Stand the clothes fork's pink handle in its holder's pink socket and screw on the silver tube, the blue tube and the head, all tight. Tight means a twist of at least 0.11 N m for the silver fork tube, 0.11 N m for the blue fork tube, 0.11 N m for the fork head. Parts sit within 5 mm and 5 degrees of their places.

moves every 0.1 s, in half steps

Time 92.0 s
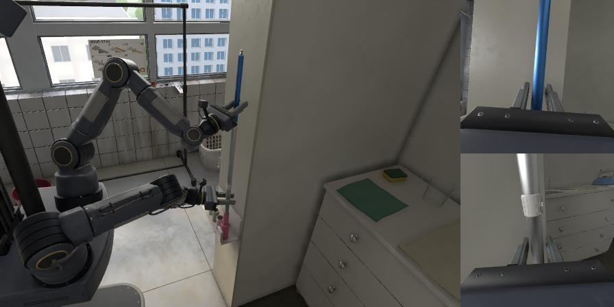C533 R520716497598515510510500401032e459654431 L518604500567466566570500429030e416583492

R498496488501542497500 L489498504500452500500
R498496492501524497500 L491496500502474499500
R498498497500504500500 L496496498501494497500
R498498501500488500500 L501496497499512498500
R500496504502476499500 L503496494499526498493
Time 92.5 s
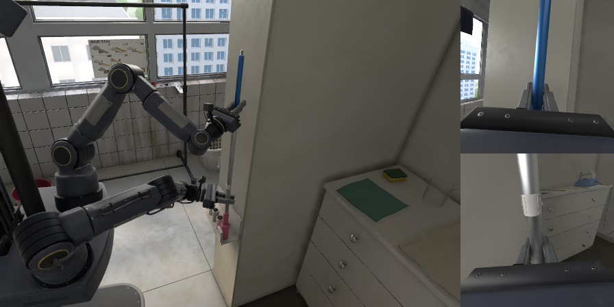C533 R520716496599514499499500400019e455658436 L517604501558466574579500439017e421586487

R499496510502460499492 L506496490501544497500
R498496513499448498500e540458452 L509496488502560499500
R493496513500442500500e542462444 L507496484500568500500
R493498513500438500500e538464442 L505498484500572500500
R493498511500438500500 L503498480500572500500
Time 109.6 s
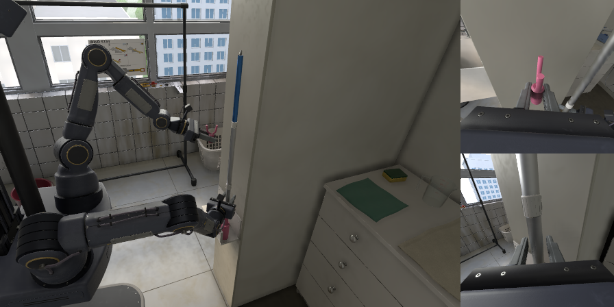C533 R515716502537512592593500463034e475648402 L495657526592538509510500400021e384581518

R507498496502536499500 L510398474
R506498494502536499500 L510396474499502498500
R507498492500538500500 L511396475
R507498492500536500500 L510400476500502500500
R505500493502536499500 L510396474
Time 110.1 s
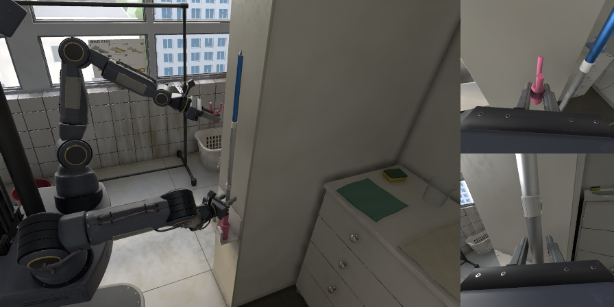C533 R517716501566512574575500433034e472648409 L499629519592538507508500400021e373575509

R507498492502536499500 L510398474500502500500
R507498492502536499500 L510400474
R504498491501538497500 L509396474502502499500
R503498489499536498500 L509400474
R501496490500536500500 L510398474499502498500
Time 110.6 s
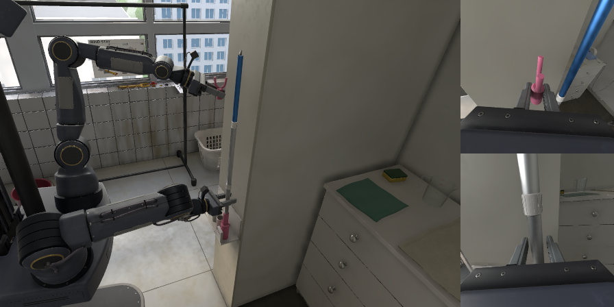C533 R519716499587510547548499412034e468652418 L502602513592538506506500400021e369573506

R501498490502536499500 L510398474499502498500
R503498489502536499500 L510396474
R501498490502536499500 L510398474502502499500
R501496490501538497500 L510398474
R500498488499536498500 L510400474500502500500
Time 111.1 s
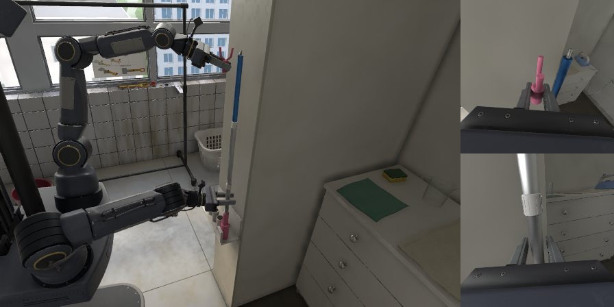C533 R520716497599509515515500401034e461659429 L505574506593537504505500400021e375574506

R499498489500534500500 L509402474
R497498490502530499500 L507412475501502497500
R496498493502524499500 L505432481501502497500
R498498492500516500500 L504456486
L500478491
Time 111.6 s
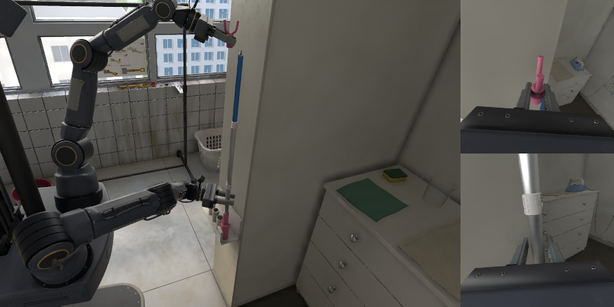C533 R520716495599509490490500401034e453666437 L507554502593537503503500400021e387575504

L499492494
hold
hold
L508492491
L520486482501500502500
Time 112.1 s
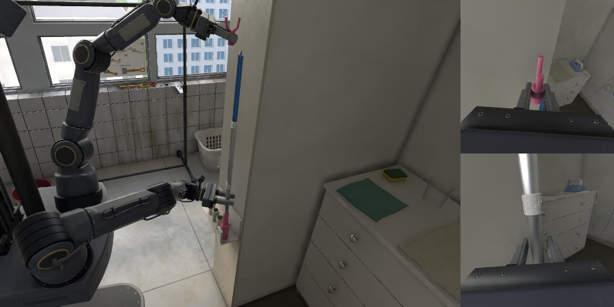C533 R519716495599509489489500401034e453666437 L508552501593537503503500400021e389575503

L532490475
L537492472
L528498477
L516506484
L504508491
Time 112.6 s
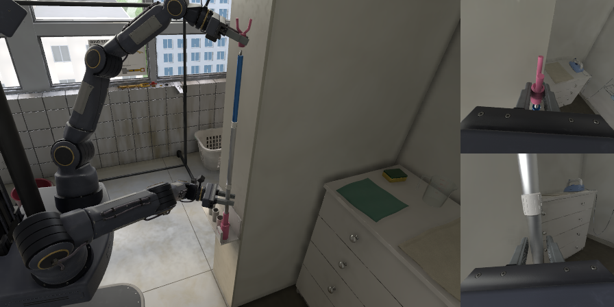C533 R520716495599509489489500401034e453666437 L517552496592538503503500400021e400577499

L499508494
hold
hold
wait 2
L497500495
L497504495
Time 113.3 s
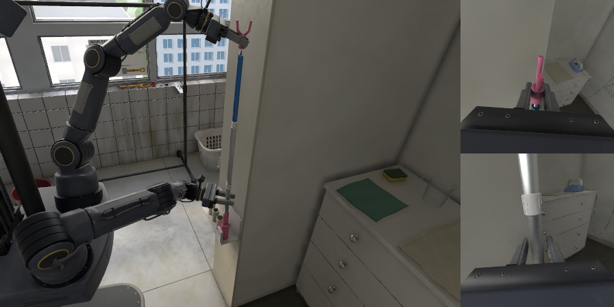C533 R520716495599509489489500401034e453666437 L517553496593538503503500400021e399577500

L498506497
L498508497
L498510497
L496508498
L498508497
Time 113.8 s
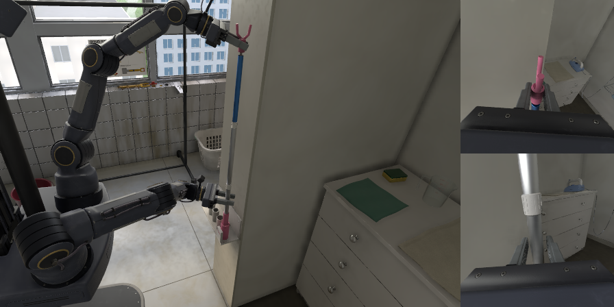C533 R520716495599509489489500401034e453666437 L517556495593538503503500400021e397576501

L498508497
L498510497
L498506497
hold
R499498498
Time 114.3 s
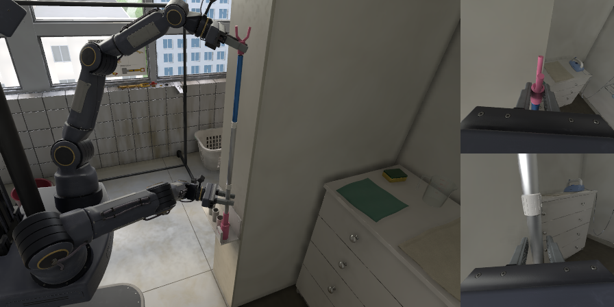C533 R519716495599509489489500401034e453666437 L516557495593537503503500400021e395576501

L501498497
hold
L498498497
hold
hold
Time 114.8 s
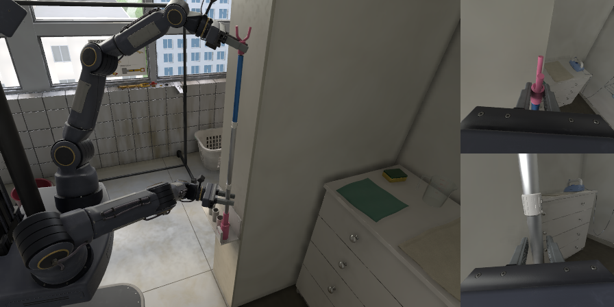C533 R520716495599509489489500401034e453666437 L516557495593538503503500400021e396576501

hold
R499498498500500500480
hold
hold
R498498497
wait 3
R499498498500500500492
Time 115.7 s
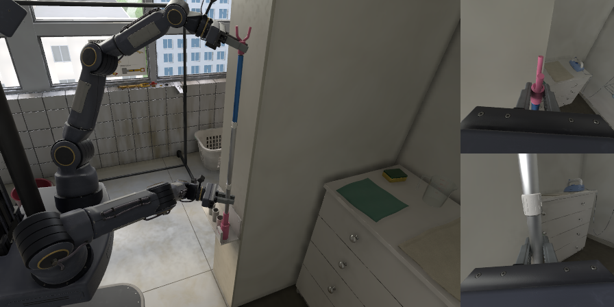C533 R520716495599509489489500401019e453666437 L516557495593538503503500400021e396576501

R500498500500492500500 L498500497500504500500
R500498504500478500500 L497500495500508500500
R499498507502462499500 L499500494500514500500
R500496512502448499500 L498498492500520500500
R498496513500438500500 L499500494500522500500
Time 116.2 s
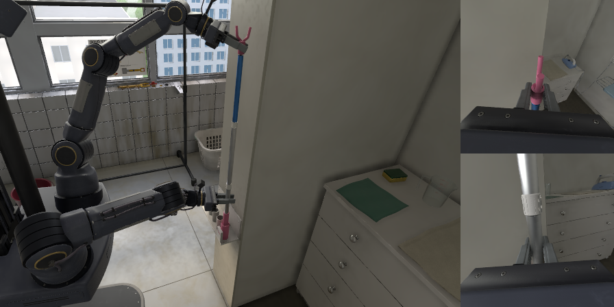C533 R520716497597509522522500402019e461659429 L516557495592538492491500400021e396577504

R493496513500436500500 L499500494500524500500
R492496514500436500500 L496500493500524500500
R492496514500436500500e533472440 L496500493500522500500
R490496510502436499500 L497500495500524500500
R487496510502436499500 L499500494500524500500
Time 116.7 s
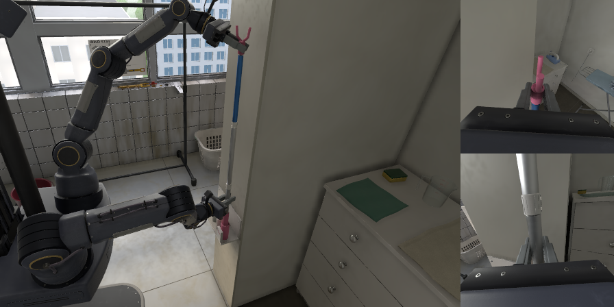C533 R517716501572509569569500427019e471649413 L516557494589538473471500404021e400581508

R487496510500436500500 L497500495500522500500
R488496507500438500500 L496500493500522500500
R486494503502440499500 L496500493500522500500
R485496502502438499500 L497500495500522500500
R485496502502442499500 L497500495501520502500
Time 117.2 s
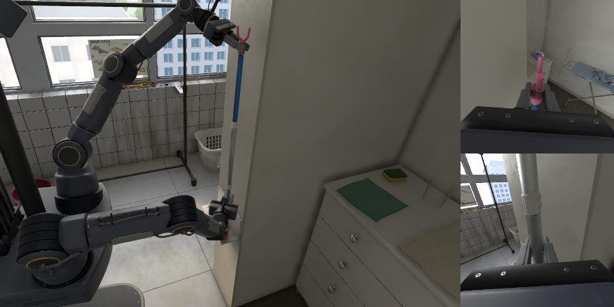C533 R514716503522508597598500478019e474650404 L516557493581537455451500413021e409586509

R487496501499452498500 L497500495501518502500
R490498499499468498500 L494500494500512500500
R495498498499484498500 L494500494
hold
R499498498500500500500
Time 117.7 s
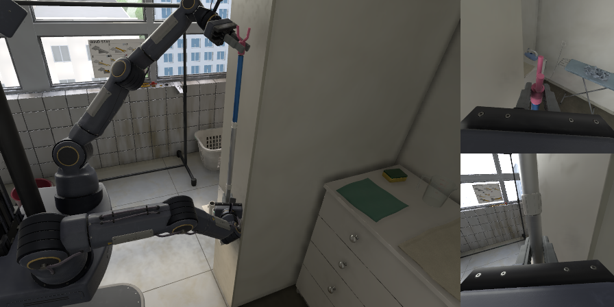C533 R512716503497509600600500503019e473654408 L516557493577538448444500417021e416589506

hold
R499498498500500500513 L496500498500500500513
hold
hold
hold
R497496499
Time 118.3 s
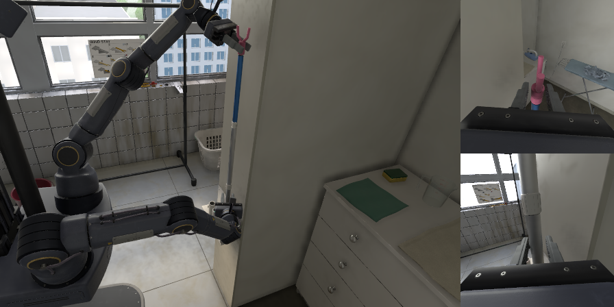C533 R512716503497509600600500503032e473655408 L516558493576538448444500417034e416589506

hold
R500496500500508500500 L499496498500494500500
R503498498500522500500 L500498500499482498500
R510498497502538499500 L500498500497468495500
R511496496502550499500e509484474 L499498503498456492500
